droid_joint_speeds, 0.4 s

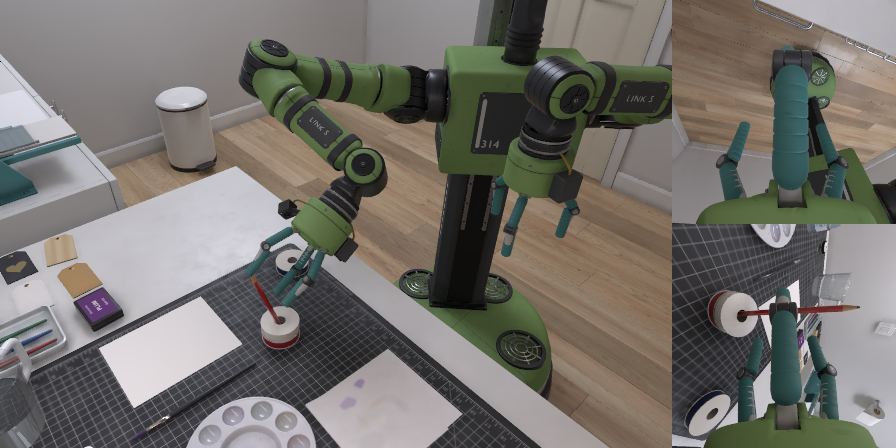R joints -46 118 38 124 43 -83 -5, 527 -416 854, 61 -58 -54, 64 -5 77, 70. L joints 116 3 -91 73 115 -98 71, 455 -49 925, 0 0 -100, 0 -100 0, 102. Torso joints 517. Camera 1087 -265 1407, -79 -8 -60, -9 100 -1

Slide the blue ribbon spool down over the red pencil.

[0.27, -0.31, 0.06, -0.08, 0.76, 0.02, -0.45, 0.24, 0.00, 0.00, 0.00, 0.00, 0.00, 0.00, 0.00, 0.00, 0.000]
